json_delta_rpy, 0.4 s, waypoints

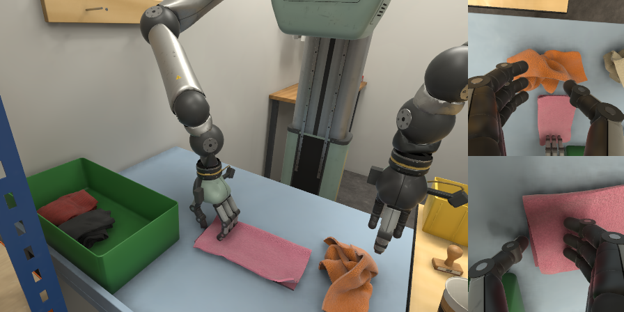R 456 -67 22, -1 11 -99, -7 99 11, 46, tips 0 -33 145, 23 31 147, 0 31 147, -23 31 146. L 398 293 143, 0 0 -100, 100 0 0, 46, tips 0 32 145, 23 -31 147, 0 -31 147, -23 -31 147. Base. Camera 922 271 506, -76 -47 -44, -55 83 5

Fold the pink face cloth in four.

{"right": {"position": {"x": 0.0, "y": 0.9, "z": -3.7}, "rotation": {"roll": -0.1, "pitch": -0.1, "yaw": 0.0}, "grip": 0.37, "thumb": {"thumb_x": 0.0, "thumb_y": -0.1, "thumb_z": -0.1}, "index": {"index_x": 0.0, "index_y": -0.6, "index_z": 0.0}, "middle": {"middle_x": 0.0, "middle_y": 1.1, "middle_z": -1.0}, "ring": {"ring_x": 0.0, "ring_y": 0.1, "ring_z": 0.0}}, "left": {"position": {"x": 0.1, "y": 0.0, "z": 0.0}, "rotation": {"roll": 0.0, "pitch": 0.0, "yaw": 0.4}, "thumb": {"thumb_x": 0.0, "thumb_y": 0.1, "thumb_z": -0.1}, "index": {"index_x": 0.0, "index_y": 0.3, "index_z": -0.1}, "middle": {"middle_x": 0.0, "middle_y": 0.5, "middle_z": -0.1}, "ring": {"ring_x": 0.0, "ring_y": 0.5, "ring_z": -0.1}}, "base": {"forward": -0.3, "left": 0.0, "turn_left": 0.0}}
